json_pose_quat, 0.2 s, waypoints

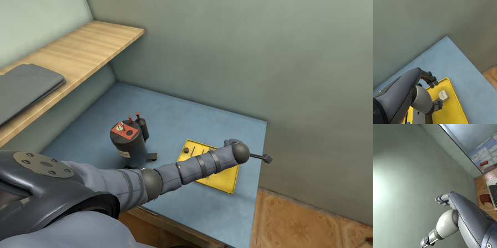R 429 -344 1633, 94 33 -6, 31 -93 -21, 96, tips 15 -12 123, 21 106 124, 4 106 125, -13 107 122, -28 104 102. L 575 66 886, 0 0 -100, -96 -29 0, 37, tips 15 -21 124, 23 -73 125, 6 -73 125, -10 -40 66, -21 -39 60. Base. Head 31 50. Camera 117 38 1599, 55 33 -76, 51 -86 0
{"right": {"position": [0.429, -0.344, 1.633], "rotation": [0.184, -0.726, -0.046, -0.661], "gripper": 0.096, "thumb": [0.015, -0.012, 0.123], "index": [0.021, 0.106, 0.124], "middle": [0.004, 0.106, 0.125], "ring": [-0.013, 0.107, 0.122], "little": [-0.028, 0.104, 0.102]}, "left": {"position": [0.575, 0.066, 0.886], "rotation": [0.001, 0.802, -0.597, -0.002], "gripper": 0.037, "thumb": [0.015, -0.021, 0.124], "index": [0.023, -0.073, 0.125], "middle": [0.006, -0.073, 0.125], "ring": [-0.010, -0.040, 0.066], "little": [-0.021, -0.039, 0.060]}, "base": [0.000, 0.000, 0.000], "head": [0.539, 0.869]}

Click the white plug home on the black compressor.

{"right": {"position": [0.428, -0.343, 1.634], "rotation": [0.184, -0.725, -0.047, -0.662]}, "left": {"position": [0.575, 0.068, 0.884], "rotation": [0.001, 0.802, -0.598, 0.002], "gripper": 0.038, "thumb": [0.015, -0.020, 0.124], "index": [0.024, -0.073, 0.125], "middle": [0.006, -0.074, 0.125]}, "head": [0.537, 0.869]}
